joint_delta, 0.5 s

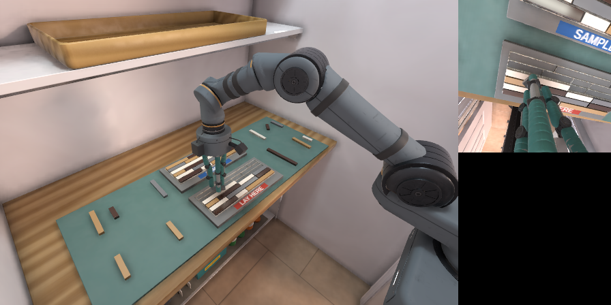R joints 4 -18 55 68 -17 74 -67, 640 106 74, -11 3 -99, 84 -53 -11, 24. Torso joints 751. Camera 256 472 612, 54 -58 -61, -71 -70 4

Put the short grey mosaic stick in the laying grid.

R548518519474444545221494
